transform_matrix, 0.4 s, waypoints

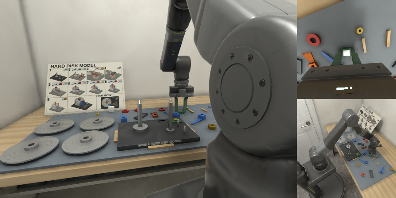R 587 -205 24, -1 0 -100, -38 -93 0, 30. Base. Camera -23 175 261, 92 -32 -24, -34 -94 -3
matrix: 0.927 -0.376 -0.006 0.587 -0.376 -0.927 -0.001 -0.205 -0.006 0.004 -1.000 0.024; gripper: 0.030
base: 0.000 0.000 0.000

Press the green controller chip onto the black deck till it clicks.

matrix: 0.930 -0.367 0.000 0.555 -0.367 -0.930 0.005 -0.180 -0.001 -0.004 -1.000 0.067; gripper: 0.021
